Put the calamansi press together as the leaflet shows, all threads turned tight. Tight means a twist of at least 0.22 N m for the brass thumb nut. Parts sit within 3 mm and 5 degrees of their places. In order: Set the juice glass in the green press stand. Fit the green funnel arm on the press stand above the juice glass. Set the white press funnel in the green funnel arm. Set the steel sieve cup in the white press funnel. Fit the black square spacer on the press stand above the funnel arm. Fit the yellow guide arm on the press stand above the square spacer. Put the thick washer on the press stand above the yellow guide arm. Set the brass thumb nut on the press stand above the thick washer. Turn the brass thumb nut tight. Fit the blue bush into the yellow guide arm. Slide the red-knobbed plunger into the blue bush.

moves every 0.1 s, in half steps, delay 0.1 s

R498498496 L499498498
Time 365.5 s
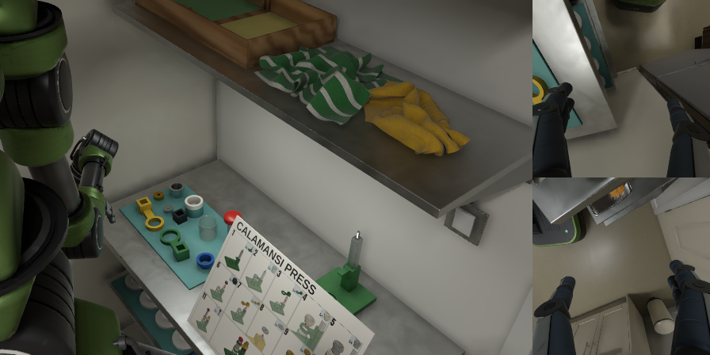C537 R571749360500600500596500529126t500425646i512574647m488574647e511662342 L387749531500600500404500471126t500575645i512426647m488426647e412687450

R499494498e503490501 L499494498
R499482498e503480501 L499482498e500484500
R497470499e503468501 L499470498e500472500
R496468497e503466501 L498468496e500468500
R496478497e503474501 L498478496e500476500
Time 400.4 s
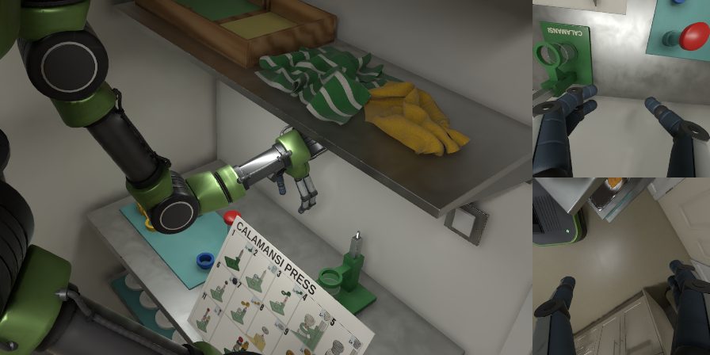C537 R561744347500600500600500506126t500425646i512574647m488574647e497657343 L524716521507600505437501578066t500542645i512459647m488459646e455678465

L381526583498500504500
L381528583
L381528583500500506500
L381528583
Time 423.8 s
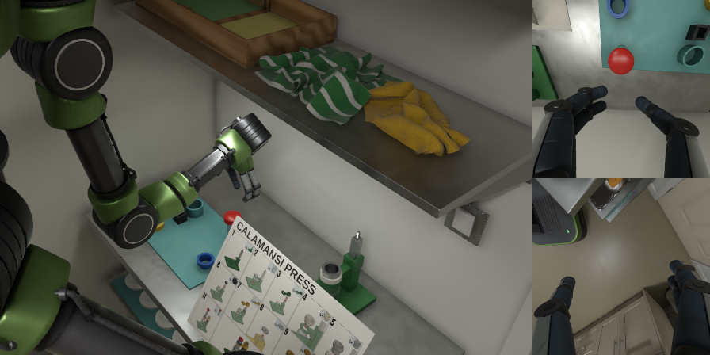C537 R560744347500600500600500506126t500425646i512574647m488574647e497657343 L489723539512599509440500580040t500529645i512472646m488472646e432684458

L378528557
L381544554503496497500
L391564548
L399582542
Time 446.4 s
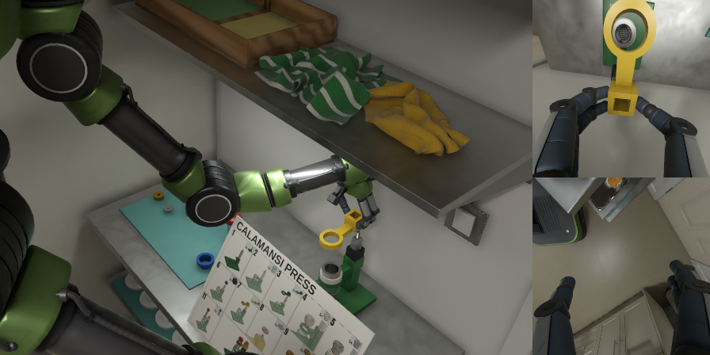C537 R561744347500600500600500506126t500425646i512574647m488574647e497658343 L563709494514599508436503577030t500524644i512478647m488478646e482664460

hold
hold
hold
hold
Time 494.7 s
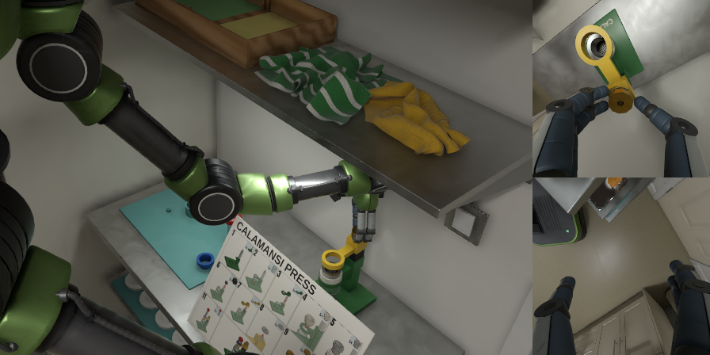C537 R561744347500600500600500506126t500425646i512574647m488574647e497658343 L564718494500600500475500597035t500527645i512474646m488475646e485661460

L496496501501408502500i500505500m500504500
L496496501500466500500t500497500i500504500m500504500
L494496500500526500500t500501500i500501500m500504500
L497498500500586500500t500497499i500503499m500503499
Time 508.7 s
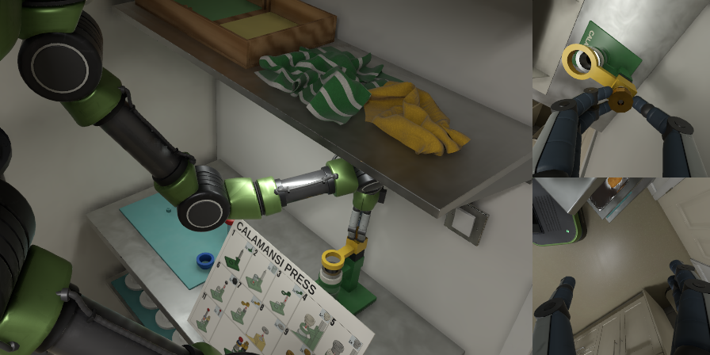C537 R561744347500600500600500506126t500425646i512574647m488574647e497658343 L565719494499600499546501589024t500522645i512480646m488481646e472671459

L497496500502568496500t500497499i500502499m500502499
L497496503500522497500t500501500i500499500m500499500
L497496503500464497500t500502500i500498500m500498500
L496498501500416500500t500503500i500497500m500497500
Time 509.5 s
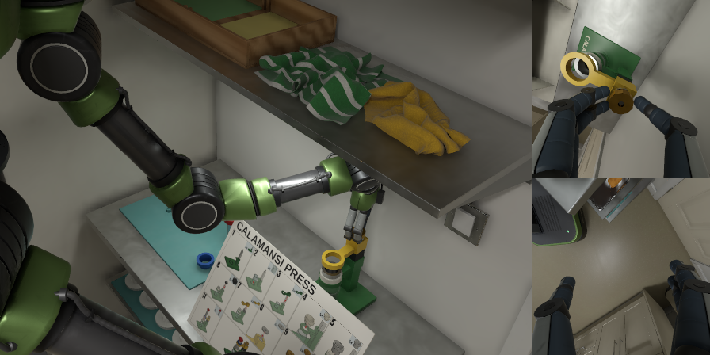C537 R560744347500600500600500507126t500425646i512574647m488574647e497658343 L564719494500600499531501595035t500528645i512475647m488476647e475669459

L498496501502364499500
L497496500503368500500t500496500i500504500m500505500
L497496500501382502500i500505500m500505500
L496496501501408502500t500496500i500505500m500505500
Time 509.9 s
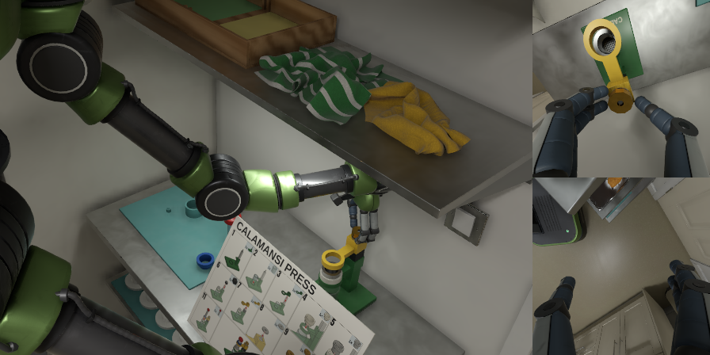C537 R561744347500600500600500506126t500425646i512574647m488574647e497658343 L564719494501600500458500591033t500526645i512476647m488476647e487659461

L496496501500466500500t500496500i500505500m500505500
L497498500500526500500t500496500i500501500m500505500
L497498500500584500500t500497499i500503499m500503499
L497498500500622500500t500493498i500507498m500506498
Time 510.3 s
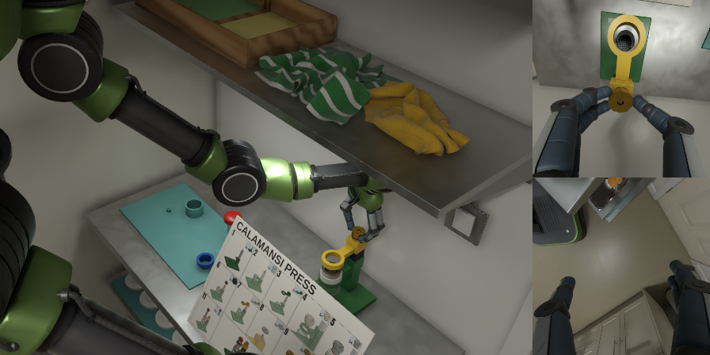C537 R561744347500600500600500506126t500425646i512574647m488574647e497658343 L564719494500600500439500579028t500523646i512478647m488479647e490656462

L496498498500642500500t500489495i500511496m500508496
L496498498501652502500t500488496i500511496m500509497
L496498498503654500500t500488496i500512496m500509497
L497496500502650499500i500511497
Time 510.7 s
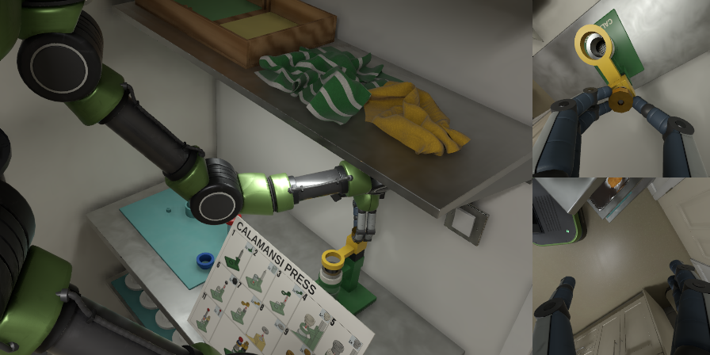C537 R561744347500600500600500506126t500425646i512574647m488574647e497658343 L565719494500600499506501600025t500522645i512479646m488481646e478667459

L497496500502634496500
L498496501502610496500
L498496501502572496500
L498496501500538497500
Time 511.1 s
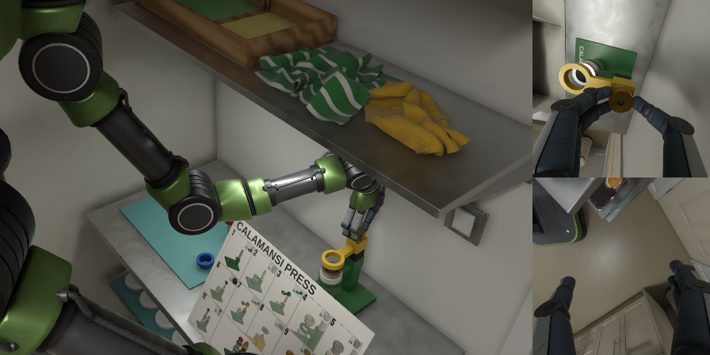C537 R561744347500600500600500506126t500425646i512574647m488574647e497658343 L565719493499600500574501568025t500522645i512479646m488481646e468673460

hold
hold
hold
hold
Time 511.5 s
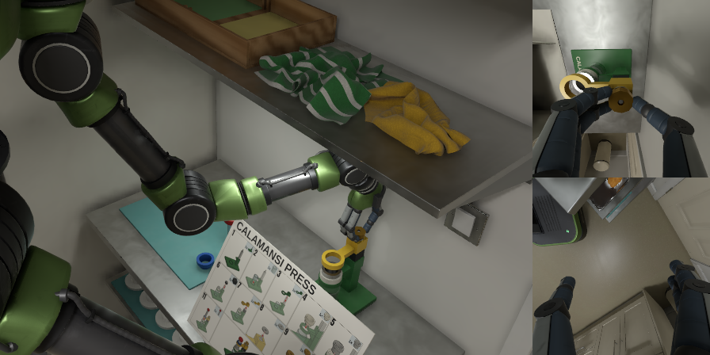C537 R561744347500600500600500506126t500425646i512574647m488574647e497658343 L565719493500600500584500554025t500522645i512479647m488481646e467674460

L497496503500494500500t500494499i500506499m500504499
L497496503500482500500t500499500i500501500m500501500
L497496503500448500500t500501500i500499500m500499500
L496498501500410500500t500503500i500497500m500498500
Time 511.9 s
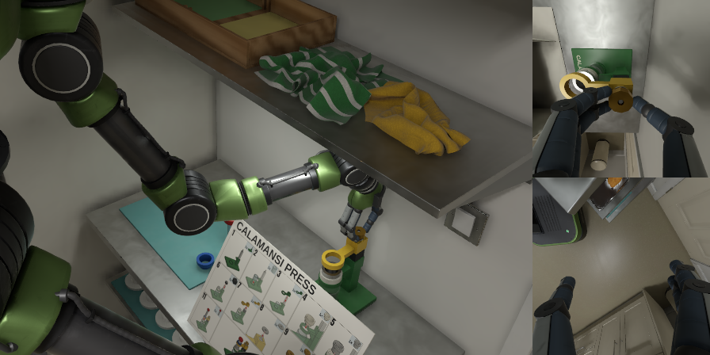C537 R561744347500600500600500506126t500425646i512574647m488574647e497658343 L565719494500600500581500559027t500523645i512478647m488480647e467673460

L496498501502382499500t500504500i500496500m500497500
L497498500502370499500
L500496500502366499500t500501499m500498499
L500496500502366499500t500499500i500498500m500497500
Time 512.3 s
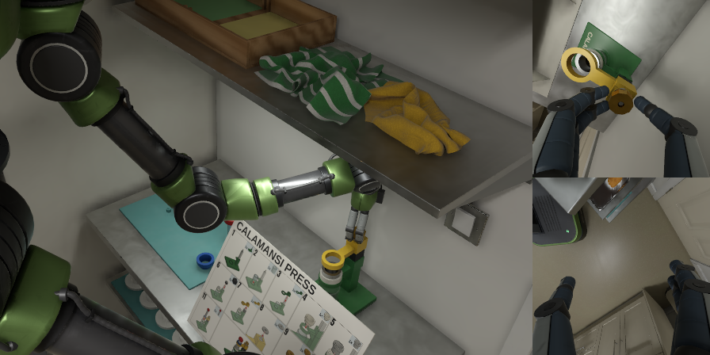C537 R560744347500600500600500507126t500425646i512574647m488574647e497658343 L564719494500600499531501595034t500527645i512475647m488477647e472670459

L498496501502364499500t500499500m500497500
L497496500503368500500t500498501i500505500m500504501
L496496501501382502500t500496500m500505500
L496496501501408502500i500506500m500505500
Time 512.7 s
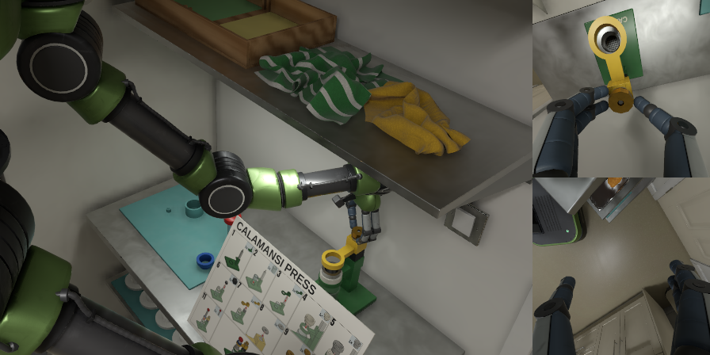C537 R561744347500600500600500506126t500425646i512574647m488574647e497658343 L564719494500600500450500587030t500525645i512477647m488478647e487659461

L496496501500466500500t500495500i500506499m500506499
L497496500500526500500t500500501i500502499m500502499
L497498500500584500500t500496498i500505498m500504498
L497498500500622500500t500491496i500509497m500508497
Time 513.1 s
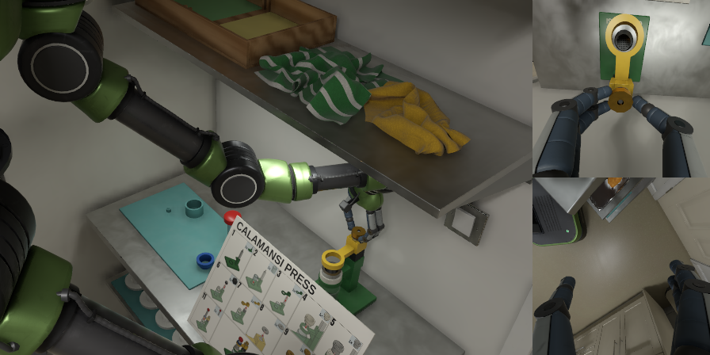C537 R561744347500600500600500506126t500425646i512574647m488574647e497658343 L564719494500600500449500586027t500523646i512479647m488480646e488658461

L497498500500642500500t500487495i500511496m500509497
L497496500500650500500
L497496500502652499500i500510497
L497496500503650497500
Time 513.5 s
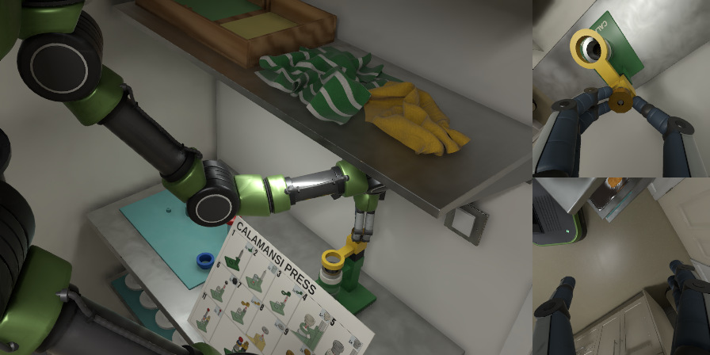C537 R561744347500600500600500506126t500425646i512574647m488574647e497658343 L565719494499600499516501599025t500522645i512480646m488481646e478667459

L497496500503634497500
L497496500503610497500t500491497i500507498m500506498
Lt500497499i500502499m500502499
L498496501500522497500t500501500i500499500m500499500
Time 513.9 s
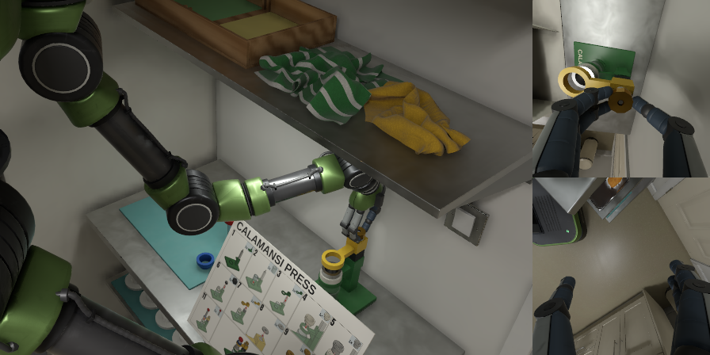C537 R561744347500600500600500506126t500425646i512574647m488574647e497658343 L565719494499600500578500563025t500522645i512480646m488480646e468673460

L496496501499462498500t500502500i500498500m500498500
L496496501499416498500t500503500i500497500m500497500
L497496500499382498500t500503500i500497500m500497500
L497498500502370499500
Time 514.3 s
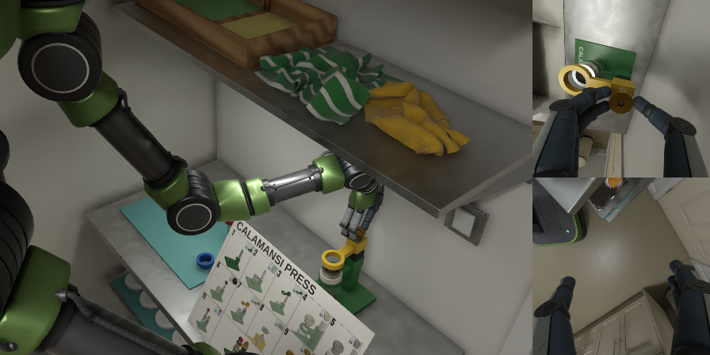C537 R560744347500600500600500506126t500425646i512574647m488574647e497658343 L564719494500600500563500577031t500525645i512477647m488478646e468673460

L500496500502366499500
L498498501502366499500i500498500m500498500
L498496501502364499500i500498500m500498500
L497496500501368502500t500497501i500505500m500504500
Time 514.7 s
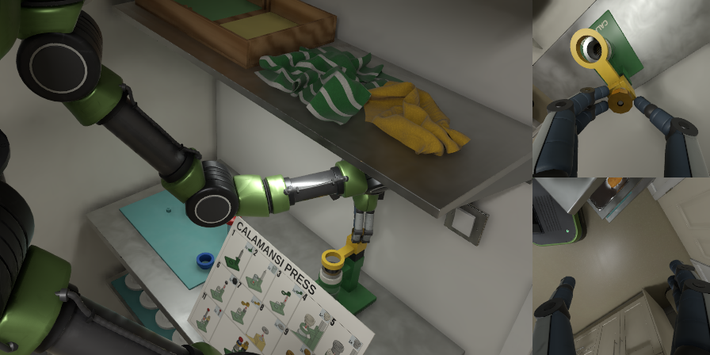C537 R561744347500600500600500507126t500425646i512574647m488574647e497658343 L564719494501600499494501600034t500527645i512475647m488475646e478667459

L497496500501382502500i500505500m500504500
L494496500501408502500t500496501i500505500
L494496500500464500500t500495500i500502500m500504500
L497496500500526500500t500499500i500500499m500504501
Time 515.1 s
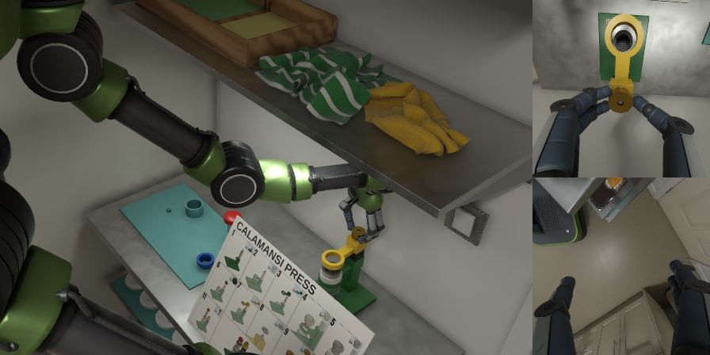C537 R561744347500600500600500506126t500425646i512574647m488574647e497658343 L564719494500600500436500577028t500524646i512478647m488478646e490656462

L497498500500586500500t500497499i500503499m500502500
L499498498500622500500t500492497i500508498m500505498
L497498500500642500500t500487495i500512497m500507497
L497498500500650500500t500487495m500508497
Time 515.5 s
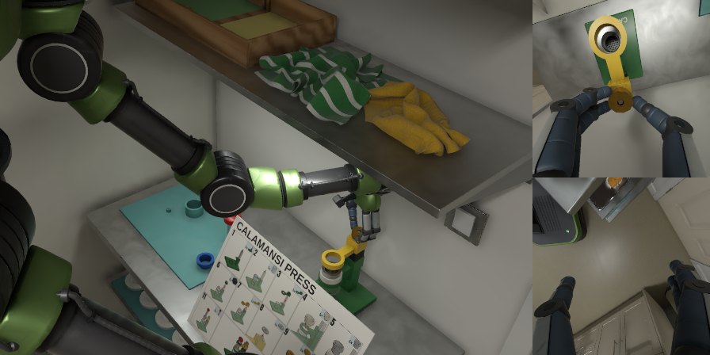C537 R561744347500600500600500506126t500425646i512574647m488574647e497658343 L564719494500600499485501599025t500522645i512480646m488480646e482664460

L497496500502652499500t500487496m500508497
L497496500503650497500i500510497
L497496500503634497500
L497496500503610497500
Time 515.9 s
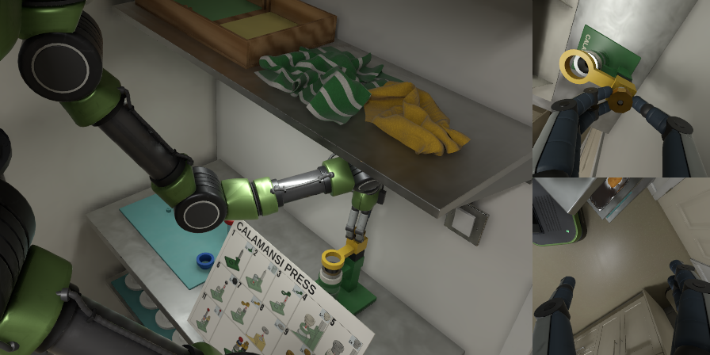C537 R561744347500600500600500506126t500425646i512574647m488574647e497658343 L565719494499600500563501578024t500521645i512480646m488481646e470672460

L497496500502572496500
L497496500500538497500
hold
hold
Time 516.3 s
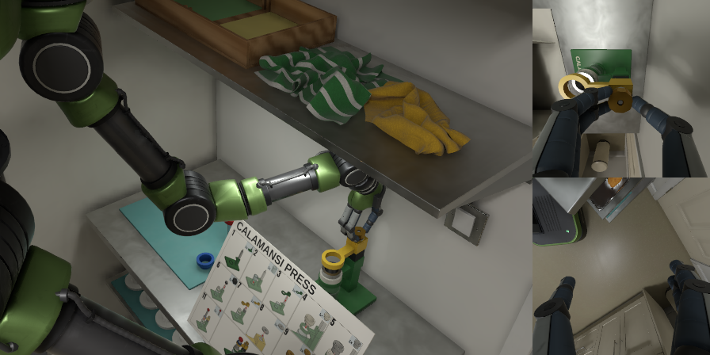C537 R561744347500600500600500506126t500425646i512574647m488574647e497658343 L565719494500600501584500555024t500522645i512480646m488481646e467674460

hold
hold
L497496500500494500500t500494498i500505499m500504499
L497496500500482500500t500501500i500501500m500501500
L496496501500448500500t500502500i500499500m500499500
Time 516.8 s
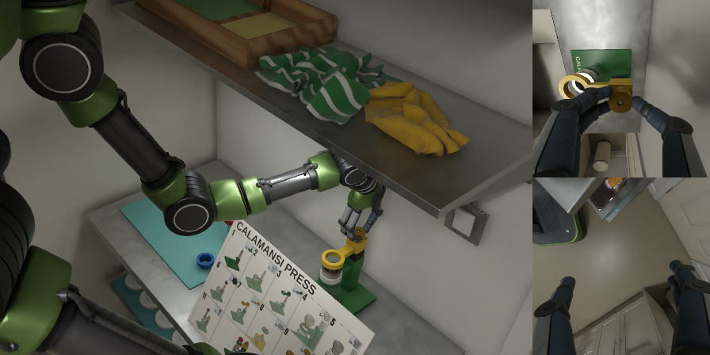C537 R561744347500600500600500506126t500425646i512574647m488574647e497658343 L565719494500600500583500556025t500522645i512479647m488480646e466674460

L496496501500412500500t500502500i500497500m500497500
L497498500499382498500t500503500i500496500m500496500
L497498500502370499500t500503500i500496500
L500498500502366499500
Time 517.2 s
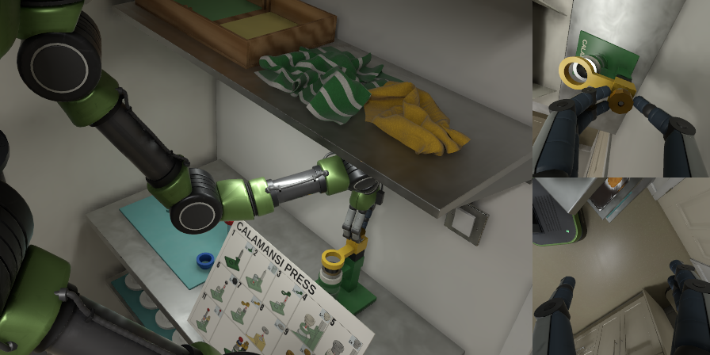C537 R560744347500600500600500507126t500425646i512574647m488574647e497658343 L564719494500600499540501592033t500526645i512476647m488476647e472670459

L498496501502366499500i500498500m500498500
L497496500502364499500i500498500m500498500
L497496500503368500500t500496500i500505500m500504500
L497496500501382502500t500495500m500505500
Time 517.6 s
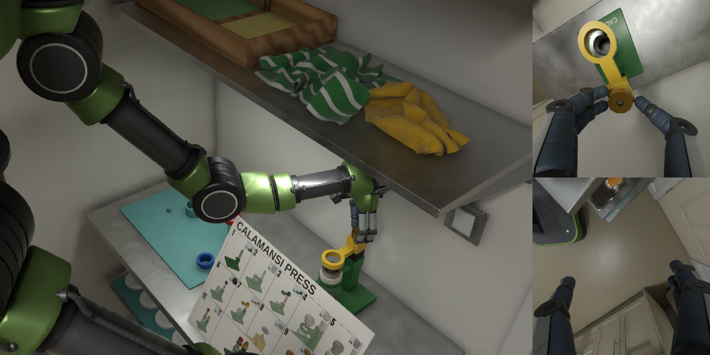C537 R561744347500600500600500506126t500425646i512574647m488574647e497658343 L564719494501600500475501597036t500527645i512474647m488475647e481664460

L496496501501408502500t500495500m500505500
L494496500500464500500t500498500i500505500m500505500
L496498498500526500500t500498499i500502499m500502499
L497498500500586500500t500493498i500505498m500506498
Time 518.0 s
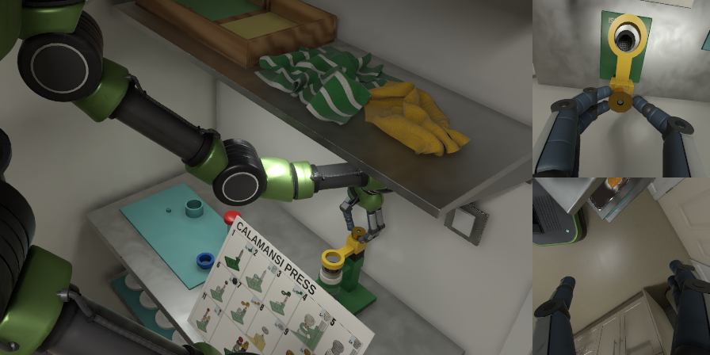C537 R561744347500600500600500506126t500425646i512574647m488574647e497658343 L564719494500600500436500577028t500524646i512479647m488478647e490655462

L497498500500622500500t500488496i500509497m500509497
L497498500500642500500t500487496i500510497m500510497
L497498500500650500500t500487496i500510497
L497496500503652500500
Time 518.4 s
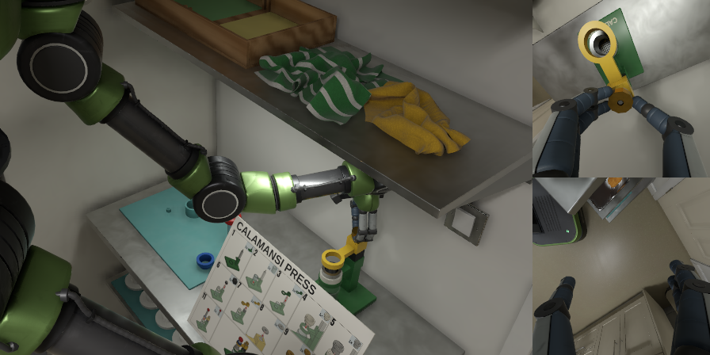C537 R560744347500600500600500506126t500425646i512574647m488574647e497658343 L564719494500600499495501600025t500522645i512480646m488480646e481664460

L497496500502650499500
L497496500503634497500
L497496500502610496500t500491497i500507498m500507498
Lt500497499i500503499m500502499
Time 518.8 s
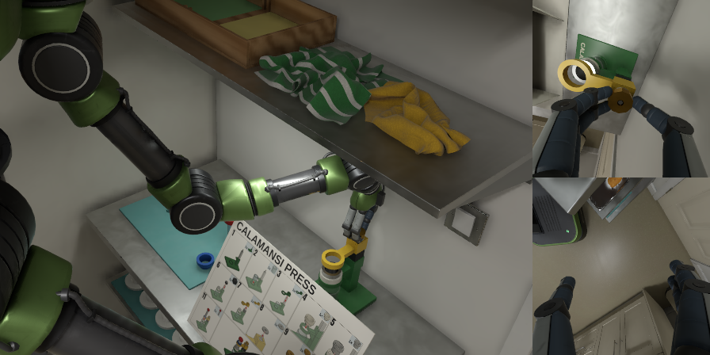C537 R561744347500600500600500506126t500425646i512574647m488574647e497658343 L565719494499600500574501568026t500522645i512480646m488480646e468673460

L497496500500520497500t500501500i500499500m500499500
L497498500499460498500t500502500i500498500m500498500
L497498500500408500500t500503500i500497500m500497500
L499498498500372500500t500503500i500496500m500496500
